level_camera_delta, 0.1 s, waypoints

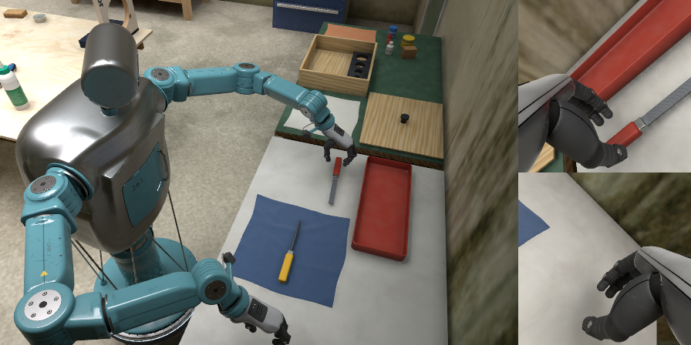R 13 869 347, 0 100 0, 95 0 -32, 40, tips 15 20 124, 21 74 125, 4 75 125. L 261 903 936, 0 100 0, -97 0 26, 40, tips 15 -19 125, 22 -74 126, 4 -74 125. Base. Camera 962, 0 72 70, 100 0 0

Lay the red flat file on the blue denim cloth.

R500500500500500500501t500500500i500499500m500499500 L510500520500503500501t500500500i500500500m500500500 B499500500
